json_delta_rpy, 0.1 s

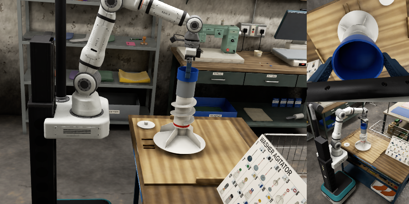R 518 -102 399, -1 0 -100, 25 97 0, 100. Base. Camera 88 -1752 917, 16 91 -37, 99 -13 9

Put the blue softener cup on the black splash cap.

{"arm": {"grip": 0.96}}
